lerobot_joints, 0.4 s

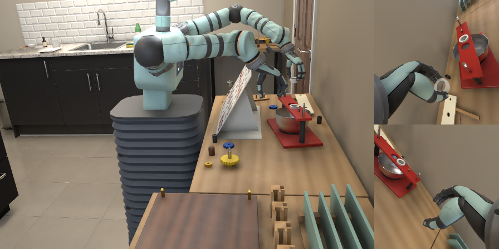R joints 34 104 -24 119 106 -61 43, 451 -369 253, 0 0 -100, 98 20 0, 46, tips 12 10 105, 20 68 106, 5 69 105. L joints 106 49 -104 84 117 -38 15, 591 77 191, -1 0 -100, -70 72 1, 31, tips 13 -16 104, 20 -60 106, 5 -60 105. Torso joints 264. Base. Camera 352 -1513 605, -15 92 -36, 99 13 -7
{"right_j1.pos": 34.5, "right_j2.pos": 104.3, "right_j3.pos": -23.6, "right_j4.pos": 118.8, "right_j5.pos": 105.6, "right_j6.pos": -61.4, "right_j7.pos": 43.1, "right_grip.pos": 57, "right_thumb_x.pos": 12.3, "right_thumb_y.pos": 9.9, "right_thumb_z.pos": 104.5, "right_index_x.pos": 20.2, "right_index_y.pos": 68.5, "right_index_z.pos": 105.6, "right_middle_x.pos": 5.5, "right_middle_y.pos": 68.6, "right_middle_z.pos": 105.1, "left_j1.pos": 106.2, "left_j2.pos": 49.5, "left_j3.pos": -104.2, "left_j4.pos": 84.1, "left_j5.pos": 117.5, "left_j6.pos": -37.9, "left_j7.pos": 15.3, "left_grip.pos": 38, "left_thumb_x.pos": 12.7, "left_thumb_y.pos": -16.1, "left_thumb_z.pos": 104.4, "left_index_x.pos": 20.2, "left_index_y.pos": -59.8, "left_index_z.pos": 105.5, "left_middle_x.pos": 5.1, "left_middle_y.pos": -59.7, "left_middle_z.pos": 105.0, "t1.pos": 264.0, "forward.pos": 0.0, "left.pos": 0.0, "turn_left.pos": 0.0}

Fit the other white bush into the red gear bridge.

{"right_j1.pos": 34.4, "right_j2.pos": 104.3, "right_j3.pos": -23.6, "right_j4.pos": 118.8, "right_j5.pos": 105.6, "right_j6.pos": -61.3, "right_j7.pos": 43.1, "right_grip.pos": 58, "right_thumb_x.pos": 12.4, "right_thumb_y.pos": 9.6, "right_thumb_z.pos": 104.5, "right_index_x.pos": 20.2, "right_index_y.pos": 68.7, "right_index_z.pos": 105.6, "right_middle_x.pos": 5.4, "right_middle_y.pos": 67.9, "right_middle_z.pos": 105.1, "left_j1.pos": 117.8, "left_j2.pos": 39.3, "left_j3.pos": -115.6, "left_j4.pos": 82.1, "left_j5.pos": 108.1, "left_j6.pos": -36.1, "left_j7.pos": 49.2, "left_grip.pos": 20, "left_thumb_x.pos": 13.7, "left_thumb_y.pos": -27.7, "left_thumb_z.pos": 102.5, "left_index_x.pos": 19.9, "left_index_y.pos": -53.3, "left_index_z.pos": 104.3, "left_middle_x.pos": 5.0, "left_middle_y.pos": -54.2, "left_middle_z.pos": 103.4, "t1.pos": 263.8, "forward.pos": 0.0, "left.pos": -0.1, "turn_left.pos": 0.0}
